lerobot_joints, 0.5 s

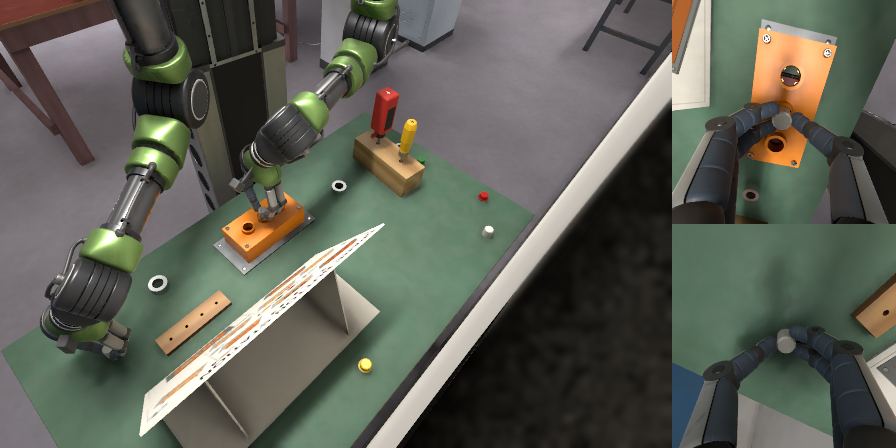R joints 47 -15 97 -41 -77 -92, 222 -478 876, 0 -1 -100, 60 80 -1, 13, tips 0 -15 145, 12 14 147, -12 16 146. L joints -65 -13 105 38 -91 79, 153 -94 935, 8 -12 -99, -96 -27 -4, 12, tips 0 15 146, 12 -14 146, -12 -15 146. Torso joints 816. Base. Camera 657 -339 1604, -45 41 -79, 62 78 6
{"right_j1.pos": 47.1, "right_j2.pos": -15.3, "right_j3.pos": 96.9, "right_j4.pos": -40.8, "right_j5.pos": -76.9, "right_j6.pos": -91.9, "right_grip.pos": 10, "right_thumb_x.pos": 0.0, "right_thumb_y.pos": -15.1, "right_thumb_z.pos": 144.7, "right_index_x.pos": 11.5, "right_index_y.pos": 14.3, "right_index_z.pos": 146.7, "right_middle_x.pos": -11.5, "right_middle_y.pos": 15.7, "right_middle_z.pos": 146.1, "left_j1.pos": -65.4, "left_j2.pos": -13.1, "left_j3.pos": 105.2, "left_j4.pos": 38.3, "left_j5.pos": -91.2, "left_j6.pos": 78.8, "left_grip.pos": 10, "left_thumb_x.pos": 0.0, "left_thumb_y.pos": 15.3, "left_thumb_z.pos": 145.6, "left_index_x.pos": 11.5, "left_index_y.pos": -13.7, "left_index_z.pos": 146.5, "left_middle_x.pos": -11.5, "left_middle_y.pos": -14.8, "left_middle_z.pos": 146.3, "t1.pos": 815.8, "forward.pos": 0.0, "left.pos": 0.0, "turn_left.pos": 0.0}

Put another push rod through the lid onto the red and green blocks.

{"right_j1.pos": 47.1, "right_j2.pos": -15.3, "right_j3.pos": 96.9, "right_j4.pos": -40.8, "right_j5.pos": -76.9, "right_j6.pos": -91.9, "right_grip.pos": 0, "right_thumb_x.pos": 0.0, "right_thumb_y.pos": -12.6, "right_thumb_z.pos": 143.9, "right_index_x.pos": 11.5, "right_index_y.pos": 10.8, "right_index_z.pos": 145.3, "right_middle_x.pos": -11.5, "right_middle_y.pos": 13.4, "right_middle_z.pos": 145.4, "left_j1.pos": -65.4, "left_j2.pos": -13.2, "left_j3.pos": 104.9, "left_j4.pos": 38.3, "left_j5.pos": -90.8, "left_j6.pos": 78.6, "left_grip.pos": 0, "left_thumb_x.pos": 0.0, "left_thumb_y.pos": 14.8, "left_thumb_z.pos": 145.1, "left_index_x.pos": 11.5, "left_index_y.pos": -12.2, "left_index_z.pos": 146.0, "left_middle_x.pos": -11.5, "left_middle_y.pos": -13.3, "left_middle_z.pos": 145.8, "t1.pos": 815.8, "forward.pos": -0.1, "left.pos": 0.0, "turn_left.pos": 0.0}
